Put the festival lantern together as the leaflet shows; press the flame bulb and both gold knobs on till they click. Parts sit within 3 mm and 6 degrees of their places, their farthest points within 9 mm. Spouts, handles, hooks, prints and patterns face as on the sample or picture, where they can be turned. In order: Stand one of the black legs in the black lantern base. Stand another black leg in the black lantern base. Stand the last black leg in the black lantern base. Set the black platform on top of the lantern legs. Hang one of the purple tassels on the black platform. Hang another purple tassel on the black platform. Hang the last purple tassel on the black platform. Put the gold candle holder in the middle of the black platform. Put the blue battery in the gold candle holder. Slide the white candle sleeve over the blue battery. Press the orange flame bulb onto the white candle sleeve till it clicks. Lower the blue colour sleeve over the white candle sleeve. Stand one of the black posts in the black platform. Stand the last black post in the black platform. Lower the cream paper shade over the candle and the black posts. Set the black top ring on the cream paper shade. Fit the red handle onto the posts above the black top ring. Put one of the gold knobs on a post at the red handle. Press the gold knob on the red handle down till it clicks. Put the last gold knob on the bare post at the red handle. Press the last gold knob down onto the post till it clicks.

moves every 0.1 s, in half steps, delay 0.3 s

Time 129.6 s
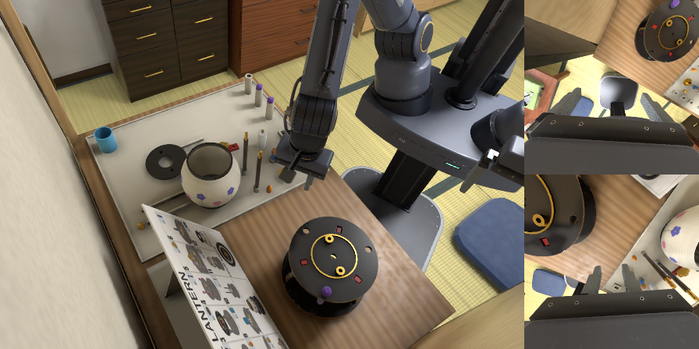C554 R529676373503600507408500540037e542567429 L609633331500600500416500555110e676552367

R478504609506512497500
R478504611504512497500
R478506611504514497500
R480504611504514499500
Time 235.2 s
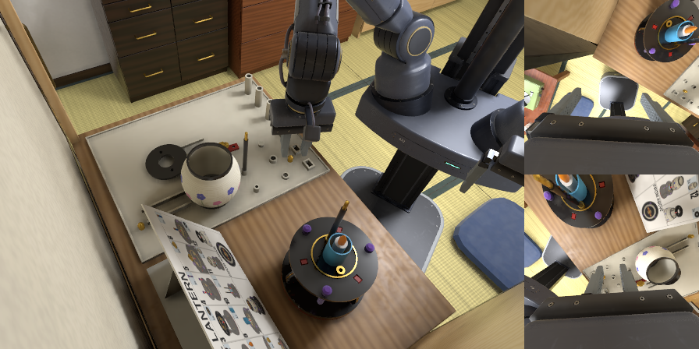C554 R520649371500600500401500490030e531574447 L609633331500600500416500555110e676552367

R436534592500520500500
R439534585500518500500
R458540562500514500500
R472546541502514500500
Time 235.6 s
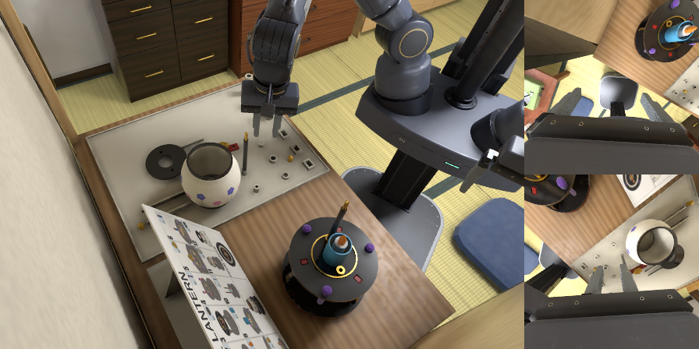C554 R506657390500600500400500504030e532573460 L609633331500600500416500555110e675552367

R489534518
R497520505500504502500
hold
R504500499
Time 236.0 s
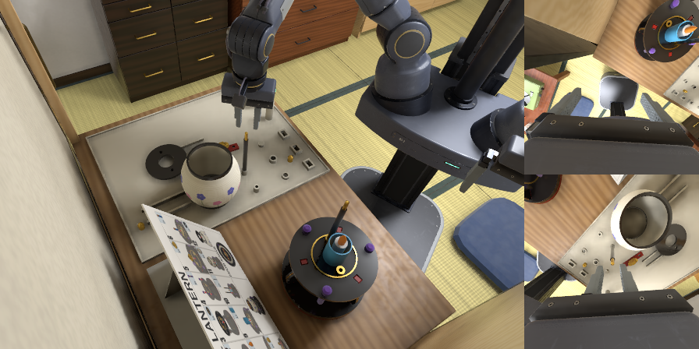C554 R499665399501600500401501513030e532574463 L609633331500600500416500555110e675552367

hold
hold
hold
hold
hold
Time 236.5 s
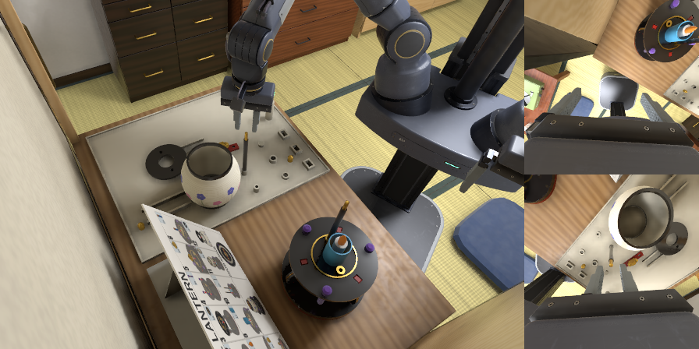C554 R499666399500600500401500513030e531575463 L609633331500600500416500555110e675552367

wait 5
R504512499
R504530499
R502546502
R502554502e475530496
R502554502
R502552502
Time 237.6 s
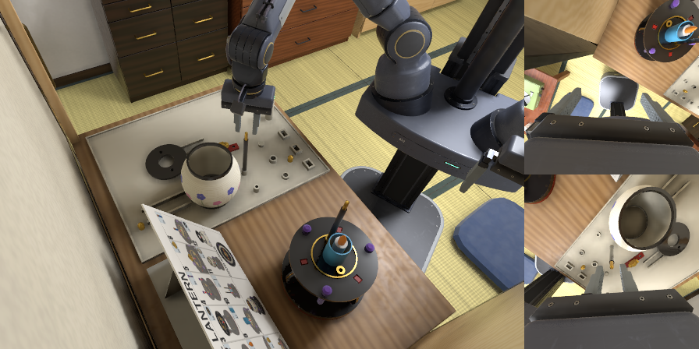C554 R499671399500600500401500513030e529577462 L609633331500600500416500555110e675552367

R502540500
R502526500
R502510502
hold
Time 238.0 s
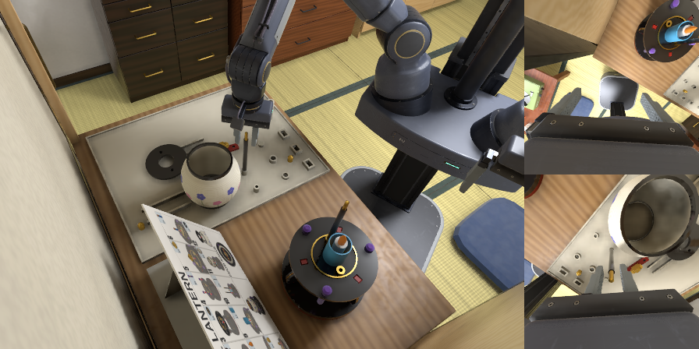C554 R499682399500600500401500513030e524583461 L609633331500600500416500555110e675552367

hold
R502498500500500500470
hold
hold
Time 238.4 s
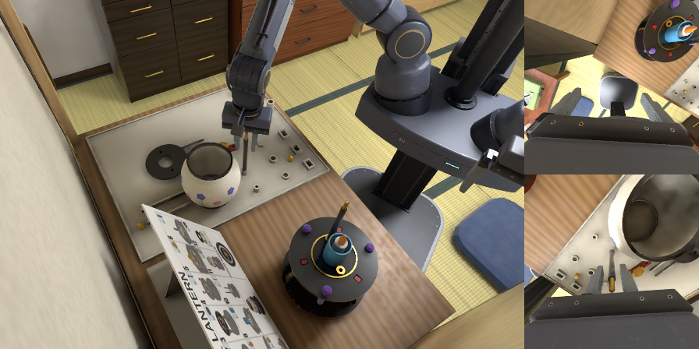C554 R499684399500600500401500513030e524583461 L609633331500600500416500555110e676552367

hold
hold
hold
hold
hold
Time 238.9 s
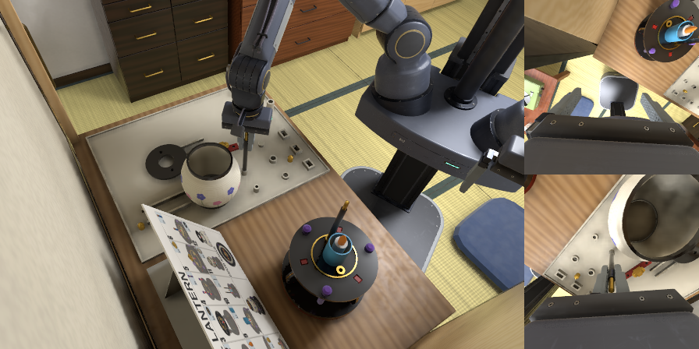C554 R499685399500600500401500513011e524583461 L609633331500600500416500555110e675552367

R502486502
R502474502
R502464502
R504460497
R510450486
R517440471
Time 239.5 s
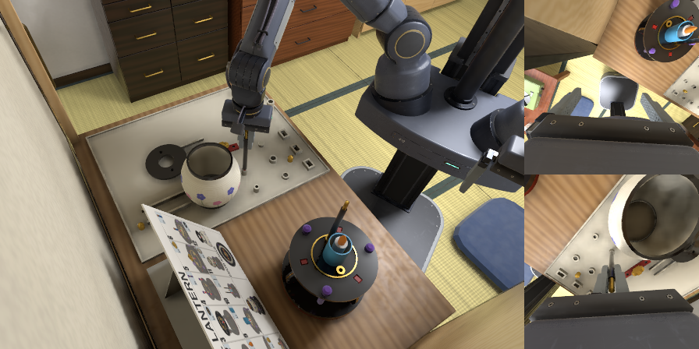C554 R499682399500600500401500513011e525582461 L609633331500600500416500555110e675552367

R532440448e507486479
R543442428e500492465
R549448419e498498454
R551448417
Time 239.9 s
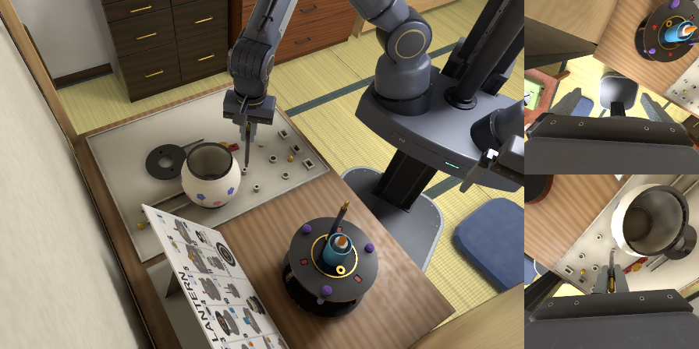C554 R501672396500600500401500513011e528578461 L609633331500600500416500555110e675552367

R551448419
R551446417
R549448419
R549448419
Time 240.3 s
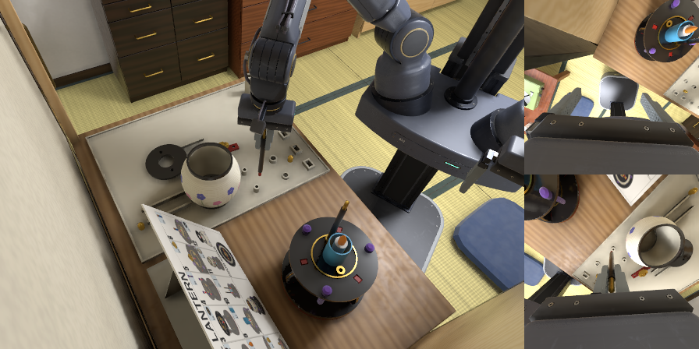C554 R512660378500600500401500513011e529576449 L609633331500600500416500555110e675552367

R551446417e505512430
R549450419500498500500
R551448419
R553446418
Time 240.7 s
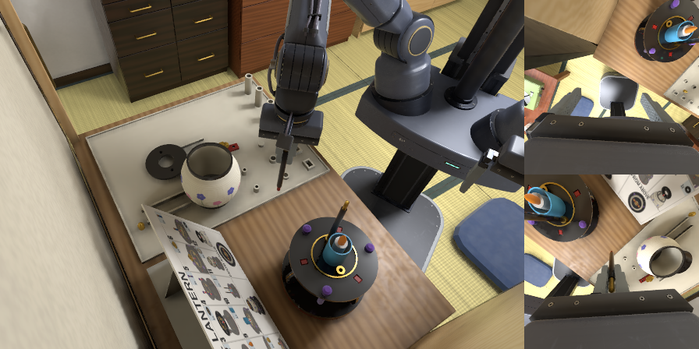C554 R522649360500600500401500513011e530577435 L609633331500600500416500555110e676552367

R554448424
R556448422
R558452423
R560462423
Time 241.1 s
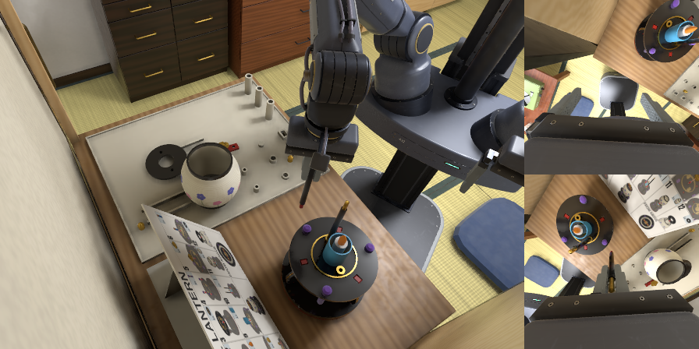C554 R531639345500600500401500513011e533578423 L609633331500600500416500555110e676552367

R557492428e540530422
R547528440498498500500
R532560458
R518574477
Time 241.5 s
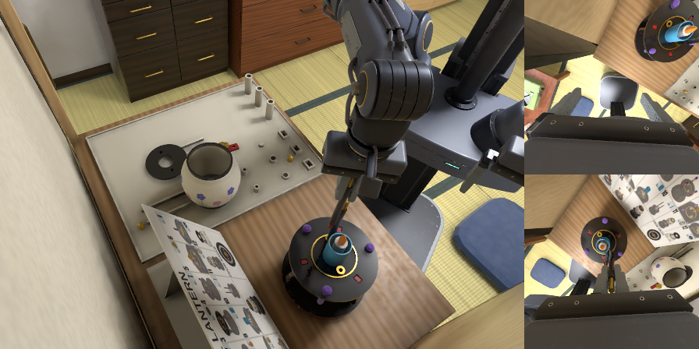C554 R545629326500600501401500512011e545582402 L609633331500600500416500555110e676552367

R509572490
R504560497
R500538502
R501520504
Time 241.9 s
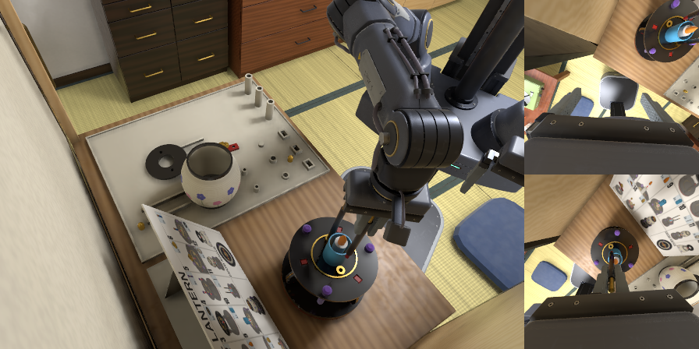C554 R551642318500600500401500512011e545588396 L609633330500600500416500555110e676551367

hold
R500502502
hold
hold
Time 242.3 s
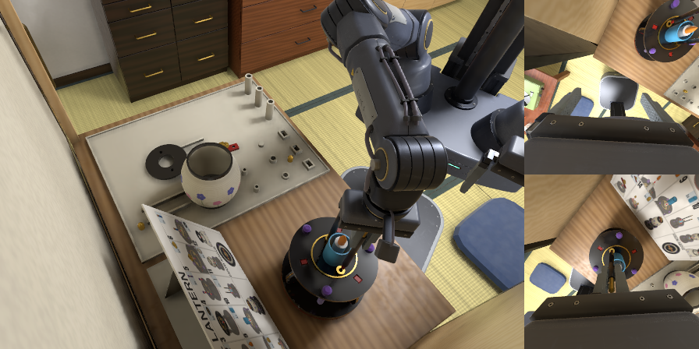C554 R551649318500600500401500512011e544590396 L609633331500600500416500555110e676551367

hold
hold
hold
R501498504
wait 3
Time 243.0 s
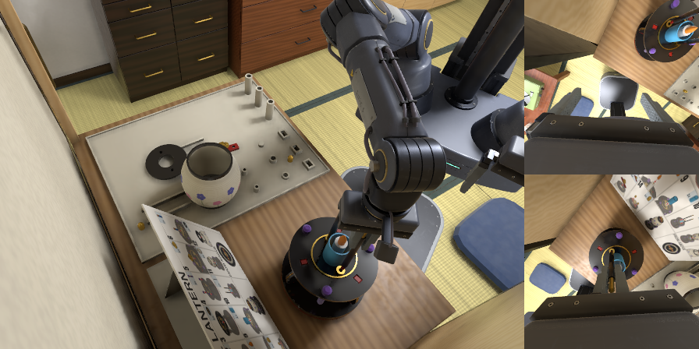C554 R551650318500600500401500512011e544590396 L609633331500600500416500555110e676551367

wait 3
R500506502
R500512502502500500500
R500516502
R502516502
R500514502
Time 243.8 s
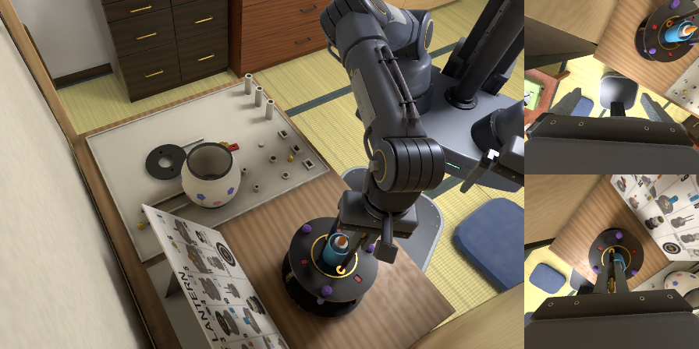C554 R551651318500600500401500512011e544590396 L609633331500600500416500555110e676551367

R500512502
R500510502
hold
hold
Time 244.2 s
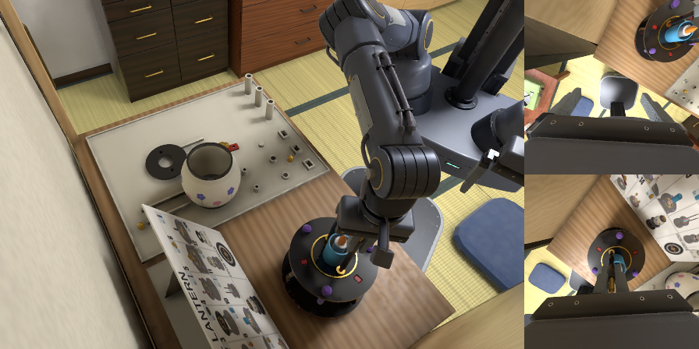C554 R551653318500600500401500512011e543591396 L609633331500600500416500555110e676551367

R501514504
R501522504
R501528504
R501532506e491518497
R501532506e489518498
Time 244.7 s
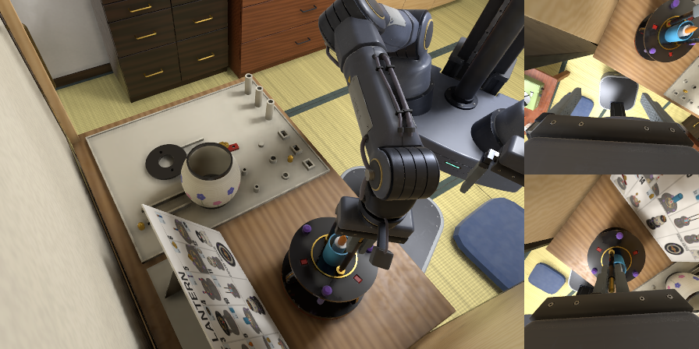C554 R551654318500600500401500512011e543591396 L609633331500600500416500555110e675551367

R501530506
R501530506
hold
R501520504
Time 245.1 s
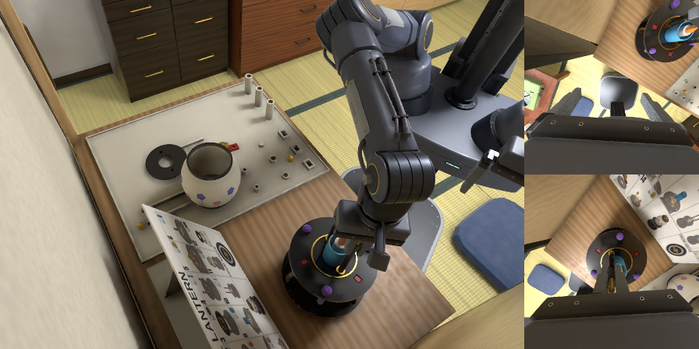C554 R551657318500600500401500512011e542593396 L610633331500600500416500555110e675552367

R500514502
R500508502
R500502502
hold
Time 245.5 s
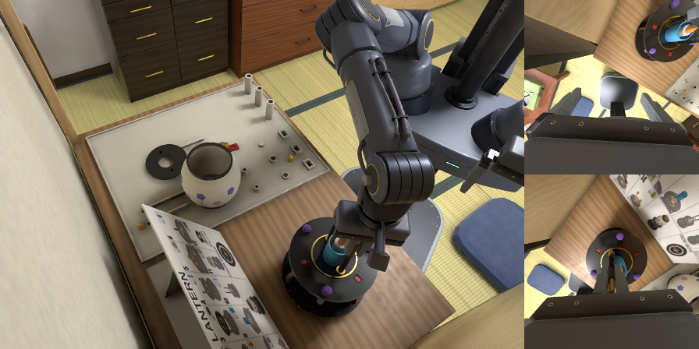C554 R551658318500600500401500512011e542593396 L610633331500600500416500555110e675551366

hold
R501502504500500500510
R501502504500500500509
hold
hold
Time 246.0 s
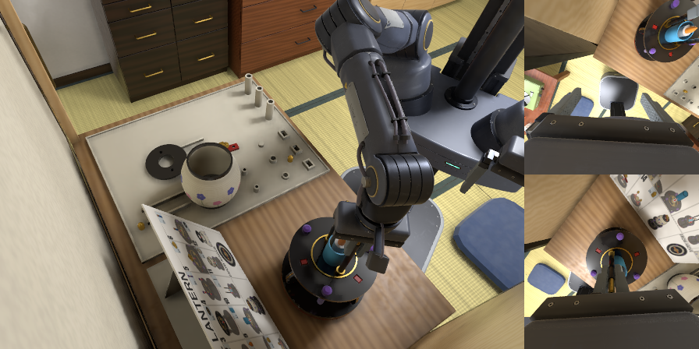C554 R551658318500600500401500512011e542593396 L609633331500600500416500555110e675551367

hold
hold
hold
hold
R502480502
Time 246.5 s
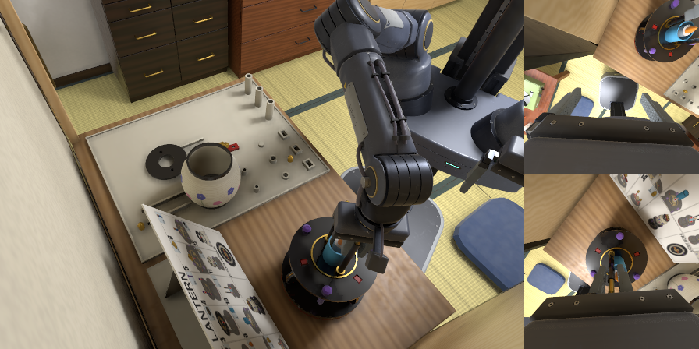C554 R551658318500600501401500512020e542593396 L609633331500600500416500555110e676551367

R502462502
R502436502
R499422504
R485420517496500503500
R467434534494500501500e484472539
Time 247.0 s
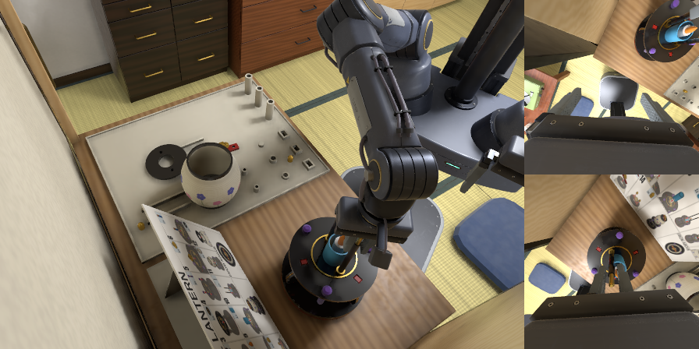C554 R551651318500600501401500512020e543590396 L609633331500600500416500555110e676551367

R444470554494500501500e461480561
R426504569494502501503e448484578
R419524576494502501500
R421530576494502499500
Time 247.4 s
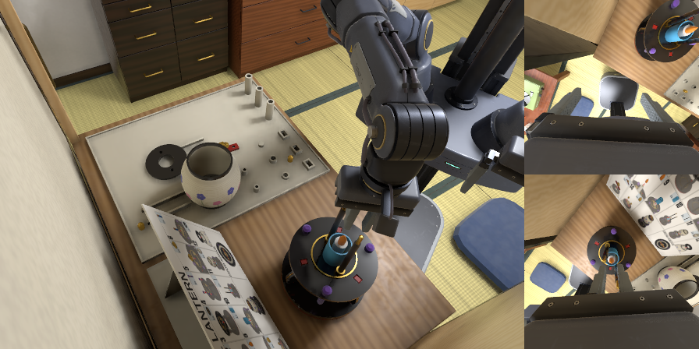C554 R544638324499600497401500512020e541584404 L610633331500600500416500555110e676552367

R425532575494500501500
R424536578492500501500
R428536577492502501500e471500580
R428538577494502501500
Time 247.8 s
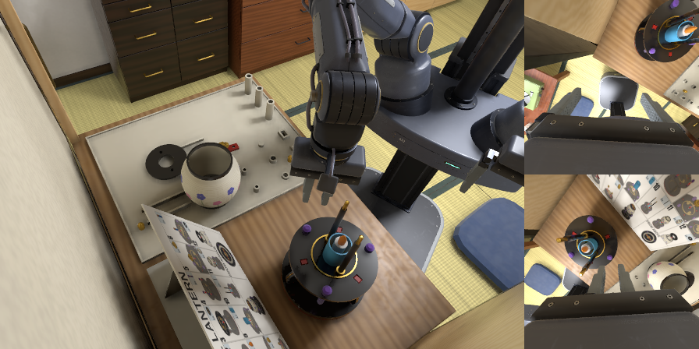C554 R527644340499600493401500513023e531581423 L609633331500600500416500555110e676552367

R430540579494502501500
R436542579494500501500
R436544581494500501500
R436546579494502501500e488510565
